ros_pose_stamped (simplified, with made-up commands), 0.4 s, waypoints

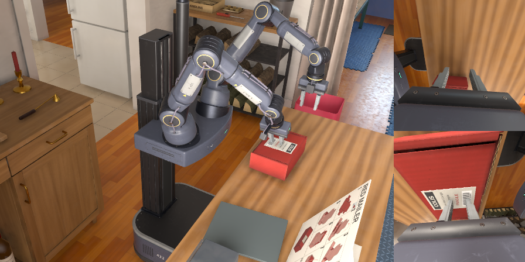R 442 -32 89, 4 43 -90, -100 3 -3, 31. L 495 190 162, -1 0 -100, 100 -3 -1, 50. Base. Camera 783 -1351 990, -39 74 -55, 87 49 3
right_pose: {position: {x: 0.4422, y: -0.0325, z: 0.0886}, orientation: {x: -0.682, y: 0.698, z: 0.142, w: 0.167}}
right_gripper: {position: 0.0305}
left_pose: {position: {x: 0.4951, y: 0.1901, z: 0.1624}, orientation: {x: -0.716, y: -0.698, z: 0.002, w: 0.002}}
left_gripper: {position: 0.0499}
base: {forward: 0.0000, left: 0.0000, turn_left: 0.000}

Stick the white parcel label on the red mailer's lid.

right_pose: {position: {x: 0.4673, y: -0.0333, z: 0.1001}, orientation: {x: -0.681, y: 0.699, z: 0.143, w: 0.164}}
right_gripper: {position: 0.0312}
left_pose: {position: {x: 0.4956, y: 0.1901, z: 0.1623}, orientation: {x: -0.716, y: -0.698, z: 0.002, w: 0.003}}
